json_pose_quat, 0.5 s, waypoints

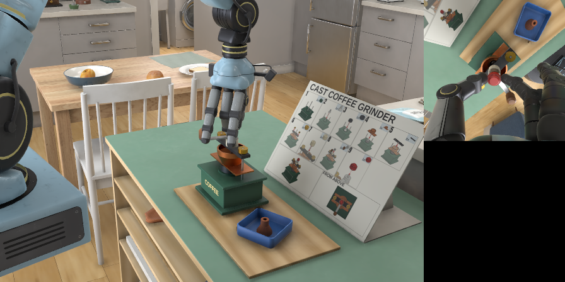R 690 149 1003, 0 -1 -100, -88 -48 0, 26, tips 0 -26 175, 30 95 176, 0 23 178, -30 106 171. Camera -69 -703 1445, 58 72 -39, 78 -63 0
{"arm": {"position": [0.690, 0.149, 1.003], "rotation": [0.003, 0.860, -0.511, 0.002], "gripper": 0.026, "thumb": [0.000, -0.026, 0.175], "index": [0.030, 0.095, 0.176], "middle": [0.000, 0.023, 0.178], "ring": [-0.030, 0.106, 0.171]}}

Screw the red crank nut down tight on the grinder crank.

{"arm": {"position": [0.689, 0.151, 1.003], "rotation": [0.003, 0.859, -0.511, 0.001], "gripper": 0.047, "thumb": [0.000, -0.038, 0.175], "index": [0.030, 0.113, 0.166], "middle": [0.000, 0.036, 0.178], "ring": [-0.030, 0.117, 0.164]}}
